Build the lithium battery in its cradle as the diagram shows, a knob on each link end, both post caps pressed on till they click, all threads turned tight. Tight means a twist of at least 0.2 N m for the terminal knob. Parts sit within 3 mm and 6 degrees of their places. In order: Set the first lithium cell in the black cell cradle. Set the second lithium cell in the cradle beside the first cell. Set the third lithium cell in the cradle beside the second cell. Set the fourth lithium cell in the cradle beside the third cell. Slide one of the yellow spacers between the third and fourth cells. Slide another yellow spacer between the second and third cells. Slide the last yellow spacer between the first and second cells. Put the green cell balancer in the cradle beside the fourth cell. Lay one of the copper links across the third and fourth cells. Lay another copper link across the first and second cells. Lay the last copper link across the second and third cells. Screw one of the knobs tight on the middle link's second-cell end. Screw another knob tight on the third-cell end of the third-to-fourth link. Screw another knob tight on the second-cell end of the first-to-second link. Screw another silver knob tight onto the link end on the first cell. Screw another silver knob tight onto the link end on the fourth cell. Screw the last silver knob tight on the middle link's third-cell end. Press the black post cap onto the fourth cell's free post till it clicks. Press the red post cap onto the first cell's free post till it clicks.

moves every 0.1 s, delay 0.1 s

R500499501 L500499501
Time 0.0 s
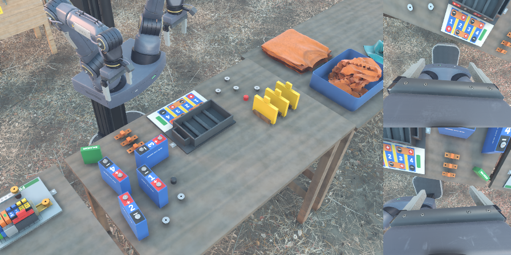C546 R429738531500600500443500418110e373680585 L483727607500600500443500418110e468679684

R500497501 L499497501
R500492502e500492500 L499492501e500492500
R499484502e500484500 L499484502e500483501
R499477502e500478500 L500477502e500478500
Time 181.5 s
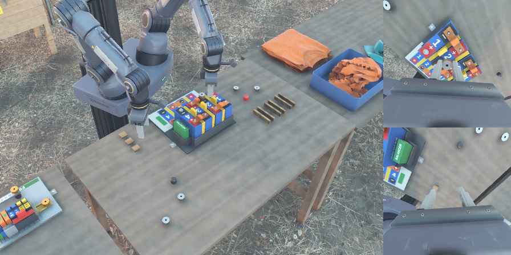C546 R456751492501600500483500401057e402653534 L519758551499600500502500400024e498665619

L494495478499463500500
L494495478500463500500
L494495478500464500500
L493496478500464500500
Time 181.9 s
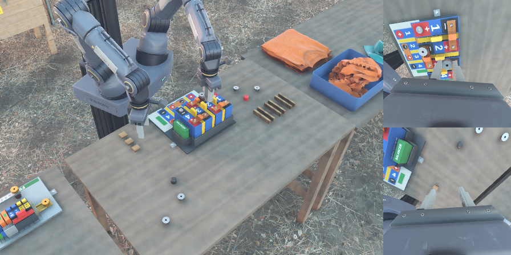C546 R456751492501600500483500401057e402653534 L516756541500600500553500415024e493667611

L494500480499466500500
L496509486499476500500
L498516493500487500500
L499513498500495500500
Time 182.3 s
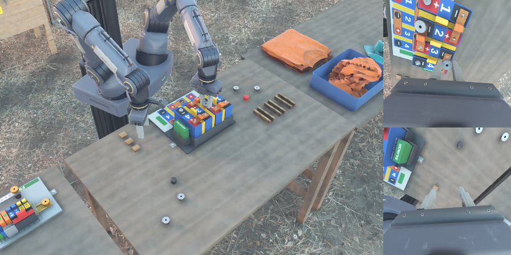C546 R455751492501600500483500401057e402653534 L514759533500600500582500443024e489671602

hold
hold
hold
hold
hold
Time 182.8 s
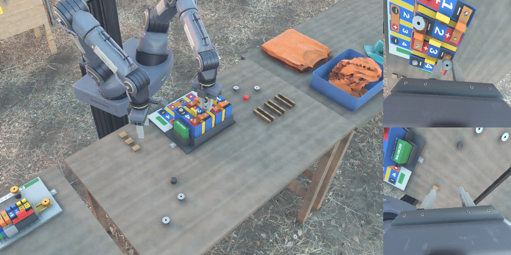C546 R456751492501600500483500401057e402653534 L514761532500600500584500445024e489672601

L500499502
hold
hold
L500499502
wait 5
L499504502500499500500
L499509502
L499510502
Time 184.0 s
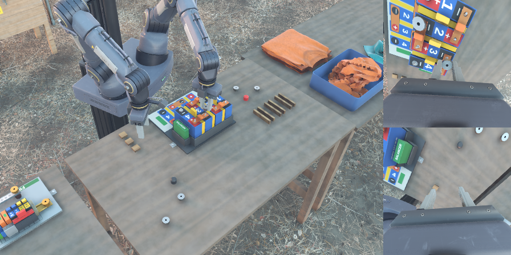C546 R456751492501600500483500401057e402653534 L514762533500600500584500446024e489673600

L500507502
L500505502
L500504502
L500504501
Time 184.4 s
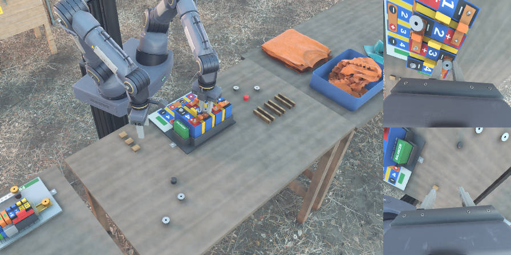C546 R456751492501600500483500401057e402653534 L514765533500600500584500446024e489673600

L500504501
hold
L499500502
hold
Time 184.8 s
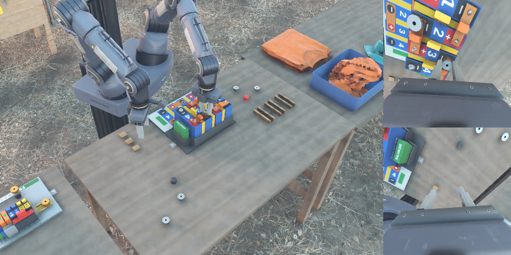C546 R456751492501600500483500401057e402653534 L514767533500600500584500446024e489674599

hold
L499500502500523500500
L499500502500546500500
L499500502500557500500
L499500502500559500500
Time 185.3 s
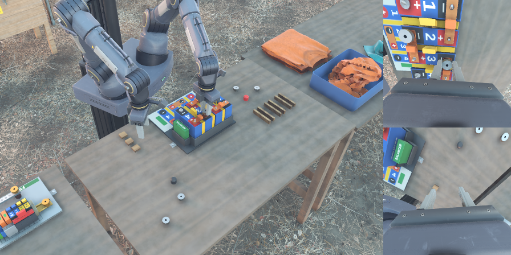C546 R456751492501600500483500401057e402653534 L514767533500600500556500417024e491674600

L499500502500559500500
L499500502500558500500
L499500502500559500500
L499500502500559500500e518508506
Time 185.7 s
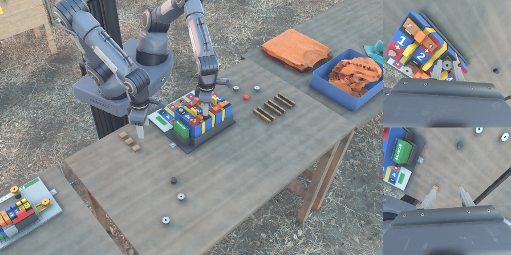C546 R456751492501600500483500401057e402653534 L514767533500600500476500403024e497676603

L499500502500559500500
L499500502500557500500
L499500502501559500500
L499500503501559500500
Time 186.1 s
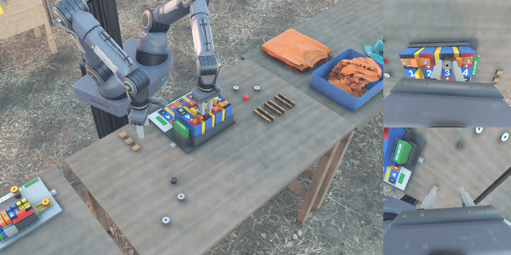C546 R456751492501600500483500401057e402653534 L514767533500600500412500453024e504679605

L499500503501559500500
L499500503500558500500
L499500502500558500500
L500500502501557500500e514513503
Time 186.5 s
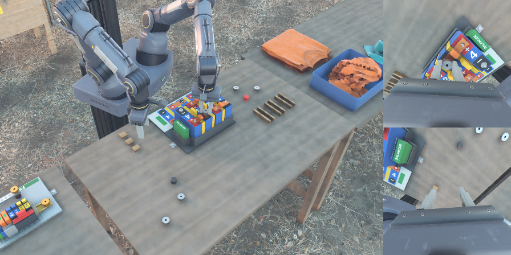C546 R456751492501600500483500401057e402653534 L514767533500600499407500536024e509682607

L500500502501558500500
L500499502500557500500
L500499502500558500500
L500499502500557500500
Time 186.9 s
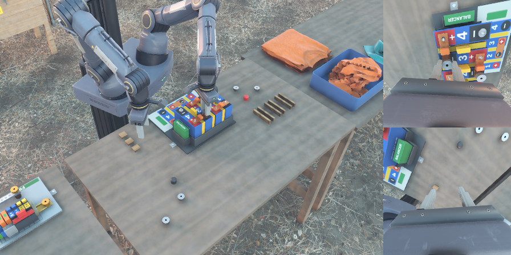C546 R456751492501600500483500401057e402653534 L514767533500600500463500593024e514686608

L500499502500559500500
L500499502500559500500
L500499502500559500500e510514501
L500499502500556500500
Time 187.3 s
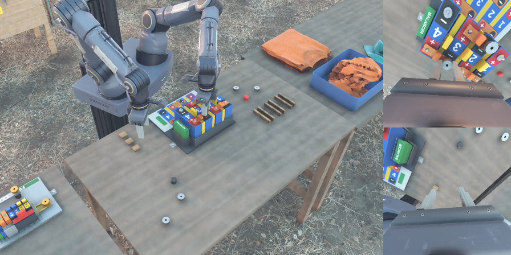C546 R456751492501600500483500401057e402653534 L514767533500600500545500589024e518690610

L500499501500546500500
L500499501500534500510
L500499501500519500508
hold
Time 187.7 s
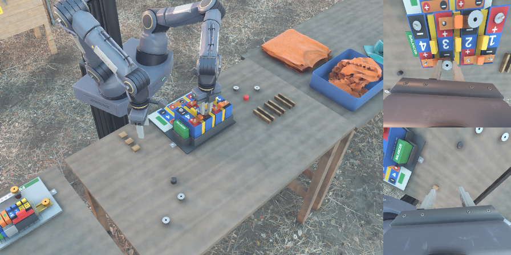C546 R456751492501600500483500401057e402653534 L514767533500600500588500548024e520694610

hold
hold
hold
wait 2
L499500502500492500500
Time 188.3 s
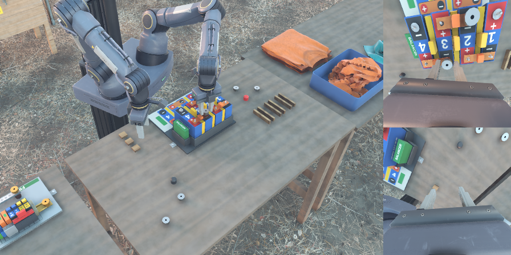C546 R456751492501600500483500401057e402653534 L514767533500600500589500546032e520694610

L499500501500482500500
L499499501500466500500
L499498501500453500500e495493498
L500499502500446499500
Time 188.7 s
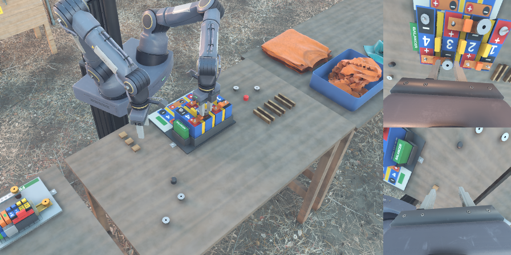C546 R456751492501600500483500401057e402653534 L514767533500600500567500574032e519693610

L500499502500444499500
L500499501500444500500
L500499501499443500500
L499499501500444500500e493494498
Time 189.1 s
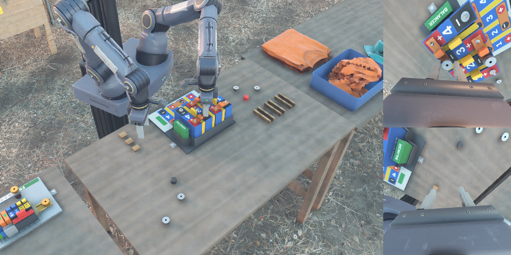C546 R456751492501600500483500401057e402653534 L514767533500600500493500600032e516689609

L499499502500444500500
L500499502500444500500
L500499502500444500500
L499499501500444500500
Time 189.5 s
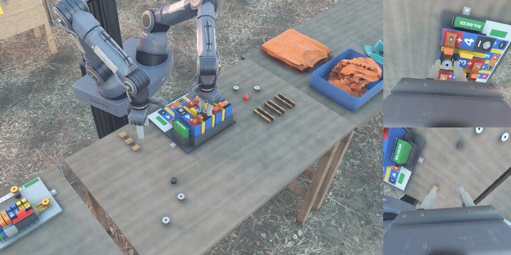C546 R456751492501600500483500401057e402653534 L514767533500600500416500555032e511684608

L499499501500444500500
L500499501500444500500
L500499501500443500500
L500499502500443500500e490494496
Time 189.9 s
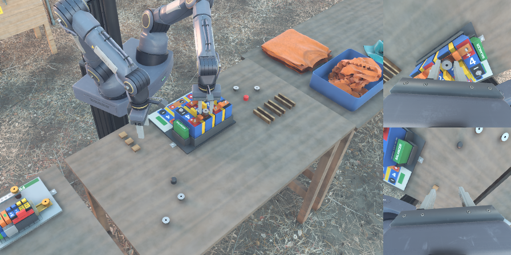C546 R456751492501600500483500401057e402653534 L514767533500600500401500488032e507681606

L499499501500443499500
L499500502500443499500
L499499501499444500500
L500499501499445500500
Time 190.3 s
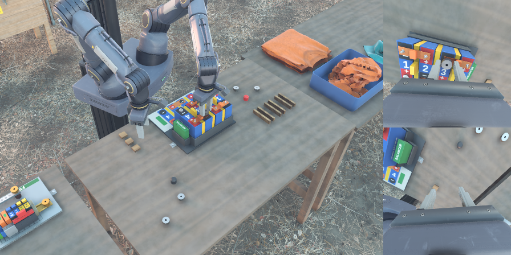C546 R456751492501600500483500401057e402653534 L514767533500600501442501419032e502678604

L500499502500444500500
L500499502500444500500
L500499501500444500500e489497495
L499499501500444500500
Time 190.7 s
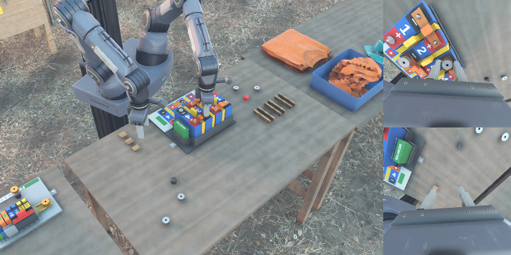C546 R456751492501600500483500401057e402653534 L514767533500600500518500402032e496676602

L499500501500446500500
L500499501500455499500
L500499502500467499500
L500499502499481500500
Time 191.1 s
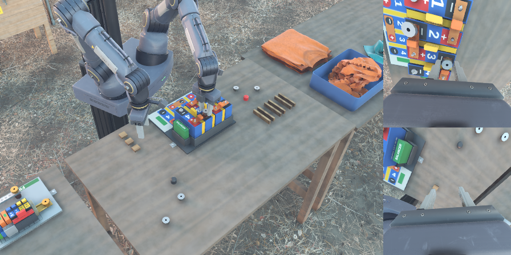C546 R456751492501600500483500401057e402653534 L514767533500600501578500438032e491674600

hold
hold
L499499501500500500468
hold
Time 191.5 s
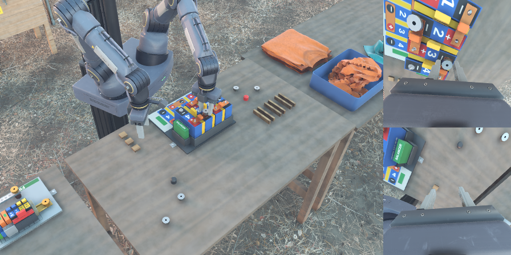C546 R456751492501600500483500401057e402653534 L514767533500600500584500446032e489674599

hold
hold
hold
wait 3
L500500502500524500500
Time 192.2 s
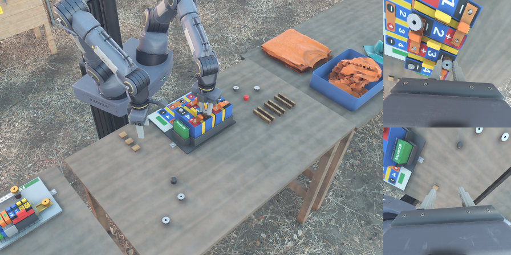C546 R456751492501600500483500401057e402653534 L514767533500600500584500446026e489674599

L500500502500547500500
L500500502500558500500
L500500502500558500500
L500500502500557500500
